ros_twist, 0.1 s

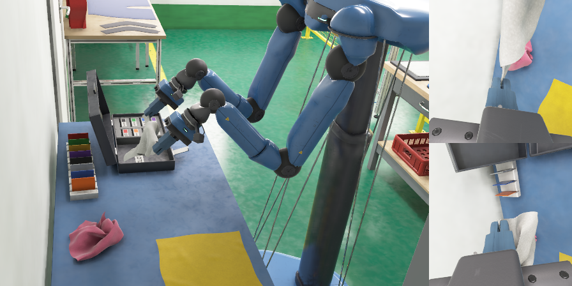R 597 -108 304, 71 0 -71, -71 0 -71, 2. L 598 133 305, 71 0 -70, -70 -1 -71, 2. Base. Camera 791 1448 1102, -23 -83 -50, -97 23 8

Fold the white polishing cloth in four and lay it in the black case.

right_twist: {linear: {x: -0.049, y: 0.002, z: 0.045}, angular: {x: 0.00, y: 0.00, z: 0.00}}
right_gripper: {position: 0.003}
left_twist: {linear: {x: -0.040, y: 0.000, z: 0.051}, angular: {x: 0.00, y: 0.00, z: 0.00}}
left_gripper: {position: 0.003}
cmd_vel: {linear: {x: -0.009, y: 0.000}, angular: {z: 0.00}}
